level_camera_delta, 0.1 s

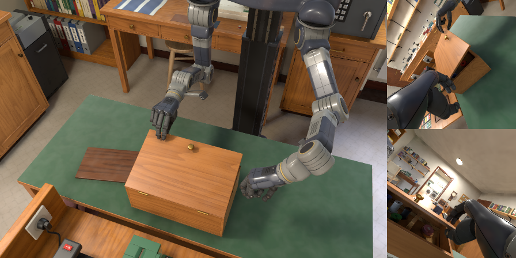R -117 843 724, -24 69 -68, -23 -72 -65, 16, tips 15 31 125, 24 62 125, 6 63 126, -10 40 66, -22 39 60. L 178 853 493, -7 98 -19, 93 0 -35, 30, tips 15 -24 124, 24 -70 126, 6 -69 125, -10 -40 66, -22 -39 60. Base. Camera 1040, -1 75 67, 100 2 0

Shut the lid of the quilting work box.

R501507502499500501498t501501500i500499500m500500500r500500500l500500500 L500500500500500500499t500500500m500501500r500500500l500500500 B500500500
